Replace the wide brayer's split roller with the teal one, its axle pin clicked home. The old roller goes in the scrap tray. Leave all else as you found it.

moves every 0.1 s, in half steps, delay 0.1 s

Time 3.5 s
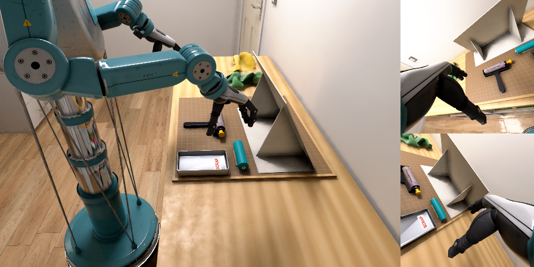C536 R519599396500600500590500544096t515488623i521606624m504606625e431545359 L469592483500600500410500456096t515512623i521394624m504394625e383557507

hold
Le505498510
Le515496529
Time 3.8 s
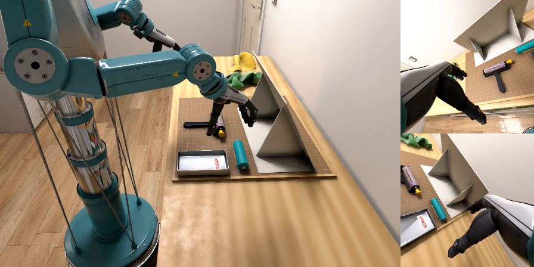C536 R519599396500600500590500543096t515488623i521606624m504606625e431545359 L469592483500600500410500456096t515512623i521394624m504394625e383557507

Le519496536
hold
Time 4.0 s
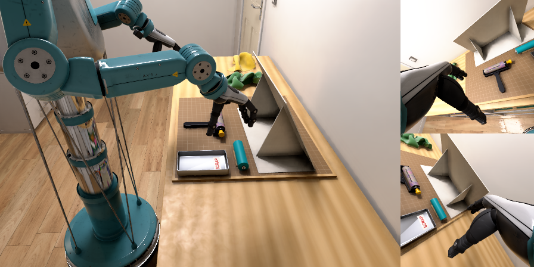C536 R519599396500600500590500543096t515488623i521606624m504606625e431545359 L469592483500600500410500456096t515512623i521394624m504394625e385557510

hold
hold
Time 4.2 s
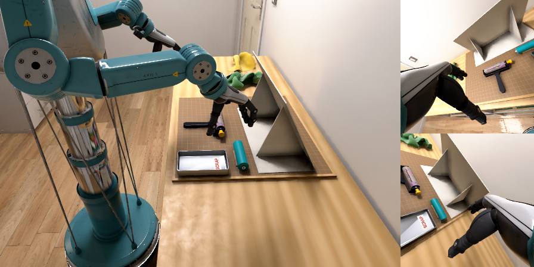C536 R519599396500600500590500543096t515488623i521606624m504606625e431545359 L469592484500600500410500456096t515512623i521394624m504394625e386556513

B500500498
B501498489
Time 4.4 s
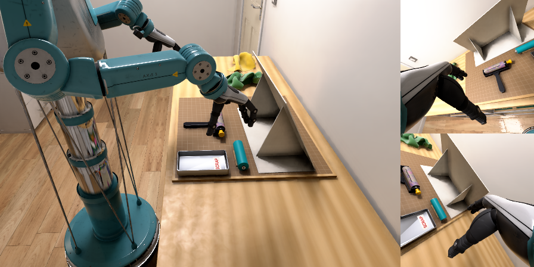C536 R519599396500600500590500543096t515488623i521606624m504606625e431545359 L469592483500600500410500456096t515512623i521394624m504394625e386556513

B503496473
B504494458
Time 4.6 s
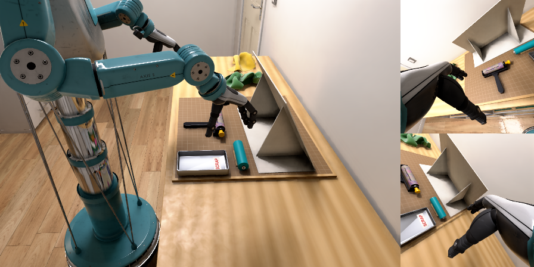C536 R518599393500600500591500541096t515488623i521606624m504606625e430545358 L470592481500600500409500459096t515512623i521394624m504394625e387556512

B505492446
B505491438
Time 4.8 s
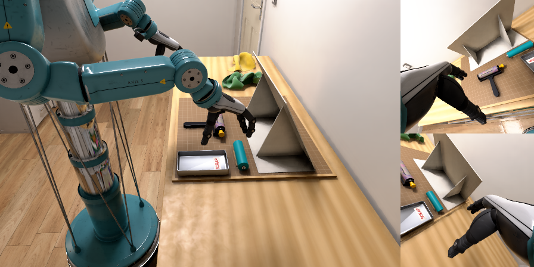C536 R515599382500600500594500534096t515488623i521606624m504606625e426545355 L474592474500600500406500466096t515512623i521394624m504394625e393556512

B505490434
B506490436
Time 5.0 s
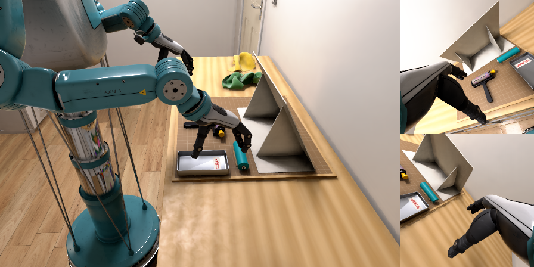C536 R511599372500600500596500527096t515488623i521606624m504606625e418545350 L477592466500600500404500473096t515512623i521394624m504394625e400556510

B506491442
B504493451
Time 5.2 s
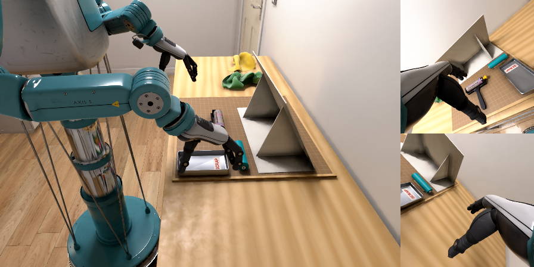C536 R502599355500600500599500515096t515488623i521606624m504606625e409545346 L480592453500600500401500485096t515512623i521394624m504394625e408556507

B503495464
B502497480
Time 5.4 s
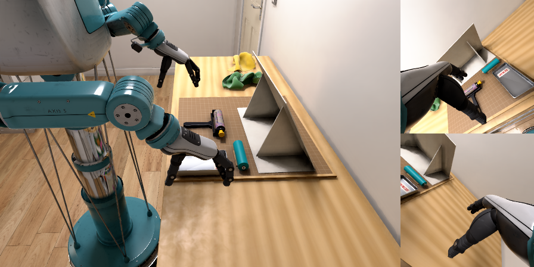C536 R498599348500600500600500509096t515488623i521606624m504606625e402545344 L482592447500600500400500491096t515512623i521394624m504394625e414556504

hold
hold
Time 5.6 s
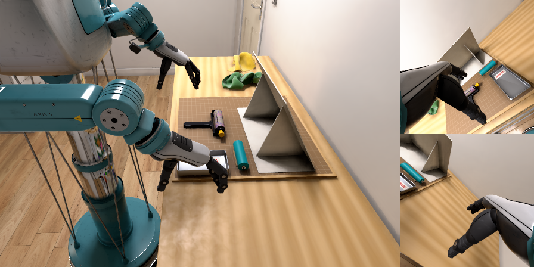C536 R494599344500600500600500506096t515488623i521606624m504606625e399545343 L482592443500600500400500494096t515512623i521394624m504394625e417556502

hold
hold
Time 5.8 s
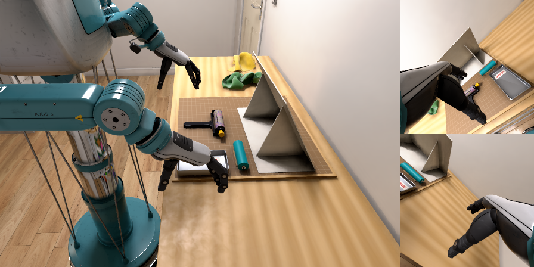C536 R495599344500600500600500506096t515488623i521606624m504606625e399545343 L482592444500600500400500494096t515512623i521394624m504394625e417556502

hold
hold
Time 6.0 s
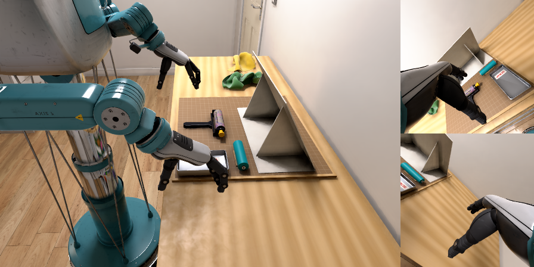C536 R495599344500600500600500506096t515488623i521606624m504606625e399545343 L482592444500600500400500494096t515512623i521394624m504394625e417556502

hold
R503496514t500502501i500498501m500498500 L509496508t500498501i500502501m500502500
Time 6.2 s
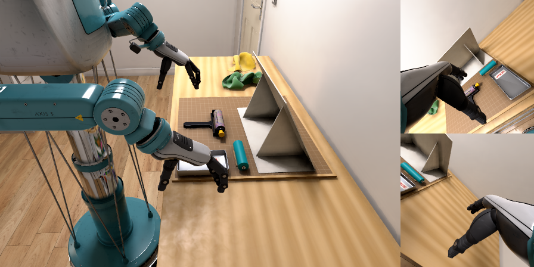C536 R495599344500600500600500506096t515488623i521606624m504606625e399545343 L482592444500600500400500494096t515512623i521394624m504394625e417556502

R506492530501500498500t500507501i500493501m500492500 L520488520499500502500t500493501i500507501m500508500
R514488559499500497500t500511501i500489501m500488500 L540478541497500505500t500489501i500511501m500512500
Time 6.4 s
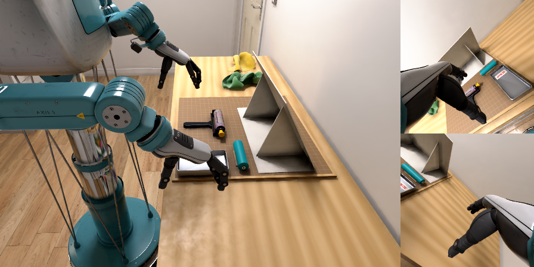C536 R495598346500600500600500506096t515489623i521604625m504605625e400545343 L483592445500600500400500494096t515511623i521396625m504395625e417556503

R520482587499500494500t500512500i500487500m500488500 L560470558496502507500t500488500i500513500m500512500
R523476611500502493500t500512500i500489500m500488500 L576464573496502507500t500488500i500511500m500512500
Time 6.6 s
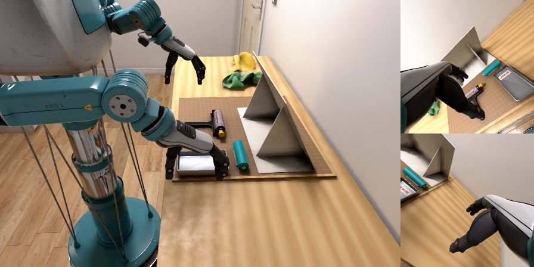C536 R497597353501600500600499506084t515497624i521596626m504597625e400547346 L488589450498600499400498494084t515503624i521404626m504403625e419556505

R526472625502502494500t500512500i500489500m500488500 L586458584495502508500t500488500i500511500m500512500e571468560
R528470630502500494500t500514500i500488500m500488500 L589454587496502509500t500495500i500502500m500501500e587450578
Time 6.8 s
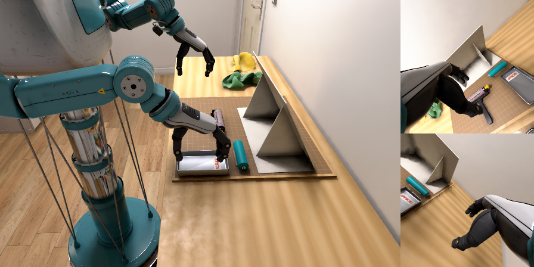C536 R500594366504600500600496505070t515504624i521589625m504589625e402551352 L497585458495600497400495495070t515496624i521411625m504411625e424554509

R529470631500500493500t500513500i500489500m500488500 L589452587496500509500t500484500i500509500m500504500e580446568
R529472631500500493500t500501500i500497500m500496500 L580458578495500508500t500496500i500503500m500504500e559454545
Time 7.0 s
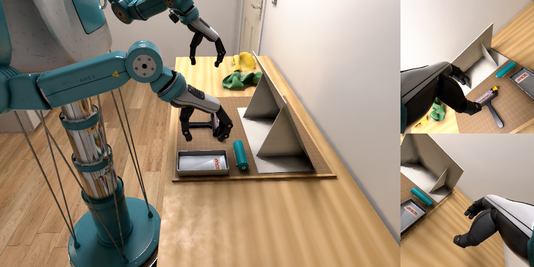C536 R502592376506600500600494505058t515510624i521583626m504584625e405554360 L504581465492600496400492496062t515492624i521415626m504414625e434549517

R527472632500500493500t500508499i500495499m500497499e545512563 L567466565496502507500t500491500i500506500
R527470632500500493500t500499500i500497500m500498500e559500531 L547474545497502505500t500503500i500500499m500503500
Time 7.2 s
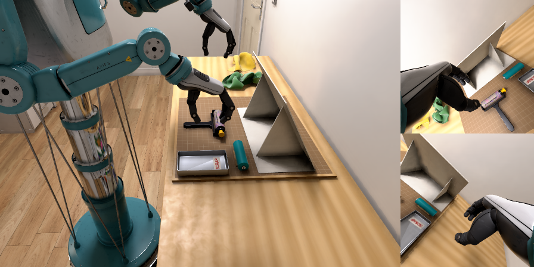C536 R506589391509600500600491505047t515516624i521578626m504578625e409557370 L513577474489599494401488496052t515484625i521419626m504415625e440544522

R528472630502502494500t500503500i500496500m500495500e573492516 L528484527i500499500
R527472627502502494500t500505500i500497500m500498500e583486518 L511494512i500499500
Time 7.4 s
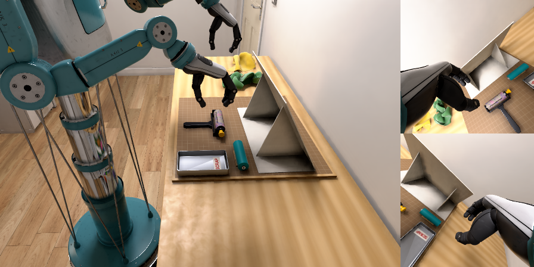C536 R509584409512599500599488504044t515517624i521575625m504577625e415557373 L519573479486599493401486497051t515485625i521420625m504418625e444541524

R526472629502500494500t501518497i500489498m500495499e590478527
R528472630502500494500t500500501i500499500m500499500e593470537 L500500500t500501500
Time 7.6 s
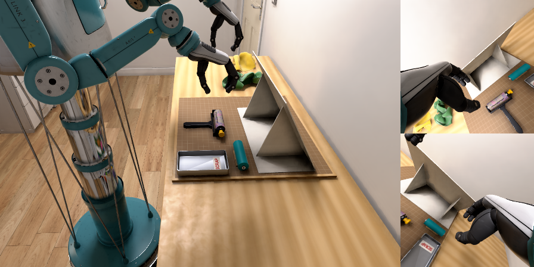C536 R513581422514599500599486503038t515520624i521573625m504575625e424556376 L520573480486599493401486497054t515487625i521419625m504418625e445540525

R527472627502500494500t500507499i500495500m500496500e586468556
R525474616502500494500t499493501i500505501m500501501e559474571
